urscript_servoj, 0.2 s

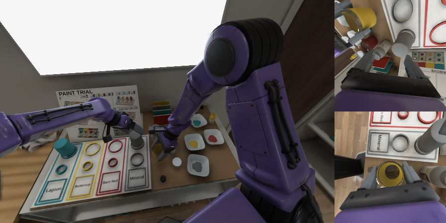R joints 145 0 1 125 73 -38 47, 409 -139 114, 4 50 -87, 100 -9 0, 65. L joints 118 3 44 77 -4 -50 -2, 541 -77 169, -3 -48 -88, 72 60 -35, 83. Torso joints 765. Base. Camera 122 -38 684, 63 -34 -70, -47 -88 0
servoj([2.5293, 0.0043, 0.0118, 2.1895, 1.2783, -0.6704, 0.8223]) # right
rq_move(79) # right
servoj([2.0618, 0.0452, 0.7699, 1.3358, -0.0718, -0.8701, -0.0377]) # left
rq_move(30) # left
set_torso([0.765])
set_base([0.000, 0.000, 0.0000])

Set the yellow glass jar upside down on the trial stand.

servoj([2.5338, 0.0034, 0.0131, 2.1922, 1.2779, -0.6706, 0.8236]) # right
rq_move(103) # right
servoj([1.9576, 0.1509, 0.8713, 1.2897, 0.0509, -1.0028, -0.0867]) # left
rq_move(6) # left
